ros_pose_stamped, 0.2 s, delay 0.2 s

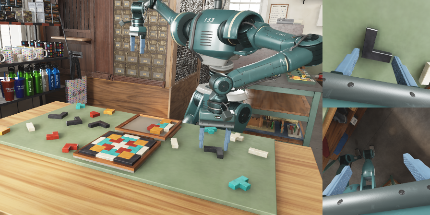R 316 -271 276, 0 0 -100, 0 -100 0, 110. L 354 430 33, 0 0 -100, 81 -59 0, 70. Base. Camera 927 1046 403, -49 -82 -29, -87 49 5
right_pose: {position: {x: 0.3162, y: -0.2707, z: 0.2763}, orientation: {x: -1.000, y: 0.000, z: 0.000, w: 0.000}}
right_gripper: {position: 0.1100}
left_pose: {position: {x: 0.3538, y: 0.4304, z: 0.0334}, orientation: {x: -0.892, y: -0.453, z: 0.001, w: 0.000}}
left_gripper: {position: 0.0696}
base: {forward: 0.0000, left: 0.0000, turn_left: 0.000}

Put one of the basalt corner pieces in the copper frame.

right_pose: {position: {x: 0.3161, y: -0.2708, z: 0.2764}, orientation: {x: -1.000, y: 0.000, z: 0.000, w: 0.001}}
left_pose: {position: {x: 0.3535, y: 0.4304, z: 0.0330}, orientation: {x: -0.892, y: -0.453, z: -0.003, w: 0.000}}
left_gripper: {position: 0.0556}
base: {forward: 0.0000, left: -0.0001, turn_left: 0.000}
